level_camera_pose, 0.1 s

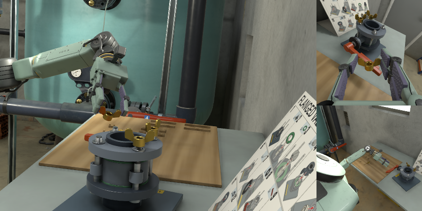R -92 212 982, 18 47 -87, -91 -26 -32, 52. Base. Camera 376, 2 20 98, 100 -8 0
R477553496518547413409474468052 B500500500

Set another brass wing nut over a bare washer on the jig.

R480549480521532408405485474042
